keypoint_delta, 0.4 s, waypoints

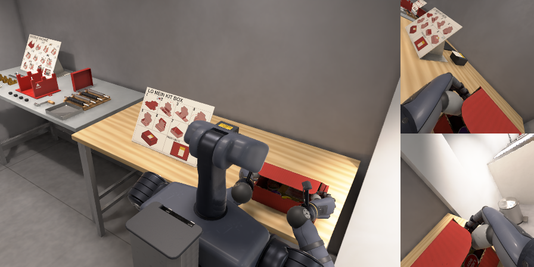R 463 776 918, 15 32 93, 99 -1 -15, 0, tips 17 39 124, 19 55 125, 4 53 126, -12 47 120, -23 49 108. L 270 773 1049, 81 31 50, 52 2 -85, 0, tips 15 -41 123, 17 -56 126, 3 -56 127, -13 -52 120, -26 -49 109. Base. Camera 1696, 1 50 87, 100 -2 0

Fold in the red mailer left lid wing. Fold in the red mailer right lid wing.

R502498498486500501507501498t499493500i497507499m499508500r500508500l499507500 L504505502502504492503505493t503476489i503519492m501513494r501501499l497500500 B500500500
